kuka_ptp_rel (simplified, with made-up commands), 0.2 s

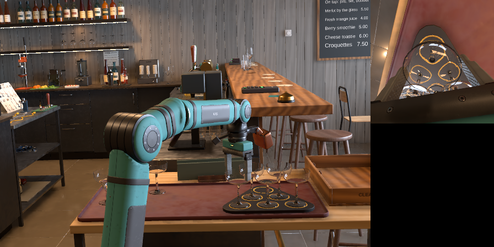R joints 40 9 87 0 84 23, 588 -439 132, 0 0 -100, 89 46 0, 93. Camera -1024 -101 599, 98 -10 -17, -11 -99 -4

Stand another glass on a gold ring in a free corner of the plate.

PTP_REL {A1 -0.02, A2 0.04, A3 -0.06, A4 -0.01, A5 0.01, A6 0.02}
GRIP(106.3)
